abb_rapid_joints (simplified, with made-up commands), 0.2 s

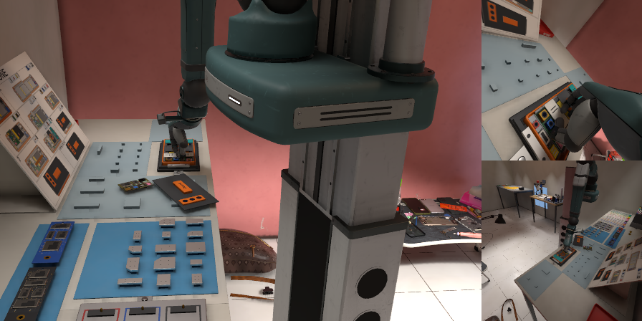R joints 89 68 109 -35 0, 82 -498 15, 1 -1 -100, 1 -100 1, 4, tips 18 33 106, 19 60 107, 6 43 75. Torso joints 803. Base. Camera 397 742 527, -34 -86 -38, -93 36 3
MoveAbsJ [89.2,68.5,108.9,-34.9,0.5], v10, fine, tool0;
g_MoveTo 3.7;
Set_thumb [17.7,33.3,105.7];
Set_index [18.6,60.4,107.1];
Set_middle [6.4,43.5,74.6];
Set_torso [803.2];
Set_base [0.0,0.0,0.0];

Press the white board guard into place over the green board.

MoveAbsJ [89.3,71.0,106.7,-35.0,0.3], v50, fine, tool0;
Set_thumb [17.8,33.4,106.6];
Set_index [18.4,61.0,108.2];
Set_middle [6.4,43.5,74.7];
